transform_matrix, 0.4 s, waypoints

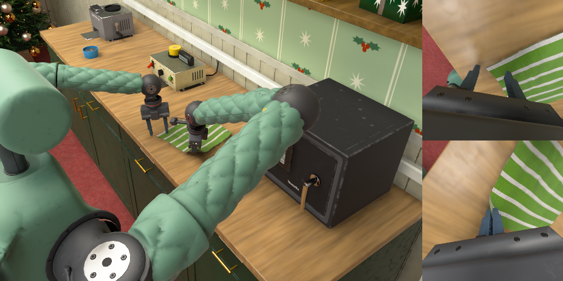R 751 238 38, 14 26 -96, 73 62 27, 3. L 749 438 27, -2 -12 -99, 73 -68 7, 55. Camera -107 -620 983, 60 53 -60, 66 -75 -1
right matrix: -0.667 0.732 0.138 0.751 0.738 0.624 0.256 0.238 0.102 0.273 -0.957 0.038; gripper: 0.003
left matrix: 0.684 0.729 -0.017 0.749 0.722 -0.680 -0.125 0.438 -0.103 0.073 -0.992 0.027; gripper: 0.055

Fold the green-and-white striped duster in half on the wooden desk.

right matrix: -0.668 0.732 0.138 0.751 0.737 0.625 0.257 0.238 0.101 0.273 -0.957 0.038; gripper: 0.002
left matrix: 0.682 0.732 -0.007 0.749 0.725 -0.676 -0.131 0.433 -0.101 0.084 -0.991 0.014; gripper: 0.043
